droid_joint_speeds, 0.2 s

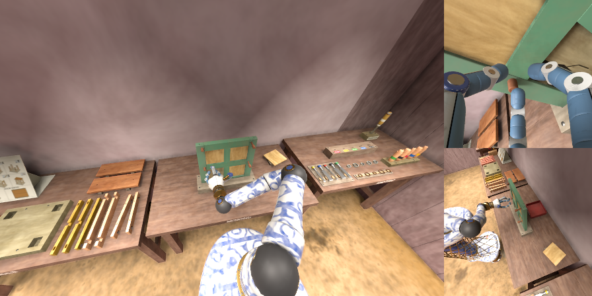R joints 44 90 53 132 -16 -85 116, 576 95 236, 97 9 -21, -21 -1 -98, 27, tips 0 -21 147, 19 11 147, -19 11 147. Torso joints 587. Base. Head -10 43. Camera 22 136 937, 72 -13 -68, -18 -98 0

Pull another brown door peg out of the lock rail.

[-0.45, 0.49, -0.29, -0.53, -0.83, -0.40, 0.11, 0.81, 0.000, 0.000, 0.000, 0.000, 0.000, 0.000, 0.000, 0.000, 0.000, 0.001, 0.000, 0.000, 0.00, 0.00, 0.00]
